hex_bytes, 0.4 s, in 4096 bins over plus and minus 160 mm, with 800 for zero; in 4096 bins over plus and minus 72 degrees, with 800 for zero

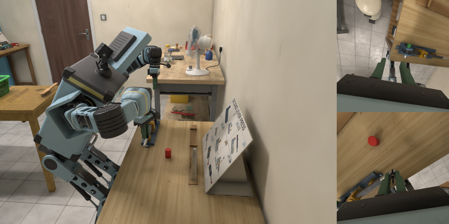R -117 612 1026, 0 100 -1, -49 -1 -87, 15. L -88 522 1464, -2 98 -19, -9 -19 -98, 39. Base. Camera 732, 0 43 90, 100 1 0

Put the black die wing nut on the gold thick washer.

5B12FA74580480148DED0800800800800800800A62800800800
